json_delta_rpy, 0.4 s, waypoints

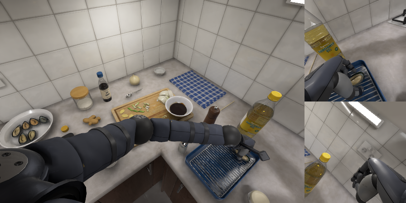R 586 -328 317, 40 -8 -91, 89 -20 40, 0, tips 21 44 80, 17 48 125, 6 44 74, -10 40 66, -22 39 60. L 531 -216 36, -12 -29 -95, -87 49 -4, 27, tips 15 -18 124, 15 -76 126, 7 -43 74, -10 -41 65, -22 -39 60. Base. Head 25 46. Camera 123 34 650, 63 29 -72, 42 -91 0

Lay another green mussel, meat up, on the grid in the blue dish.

{"right": {"position": {"x": 0.0, "y": 0.0, "z": -0.4}, "thumb": {"thumb_x": 0.0, "thumb_y": 0.1, "thumb_z": 0.0}, "index": {"index_x": -0.2, "index_y": -0.7, "index_z": 0.1}, "middle": {"middle_x": -0.2, "middle_y": -0.2, "middle_z": 0.6}, "ring": {"ring_x": 0.3, "ring_y": -0.1, "ring_z": 0.1}, "little": {"little_x": -0.1, "little_y": -0.4, "little_z": 0.1}}, "left": {"position": {"x": -6.9, "y": 14.6, "z": 61.7}, "rotation": {"roll": 0.0, "pitch": 0.0, "yaw": -0.2}, "thumb": {"thumb_x": 0.1, "thumb_y": -0.7, "thumb_z": 0.0}, "index": {"index_x": 0.0, "index_y": 0.1, "index_z": 0.0}, "middle": {"middle_x": 0.0, "middle_y": 0.0, "middle_z": 0.1}, "ring": {"ring_x": 0.0, "ring_y": 1.0, "ring_z": 1.0}, "little": {"little_x": 0.3, "little_y": -0.1, "little_z": 0.1}}, "base": {"forward": -0.1, "left": 0.0, "turn_left": 0.0}, "head": {"pan": -0.1, "tilt": 0.0}}
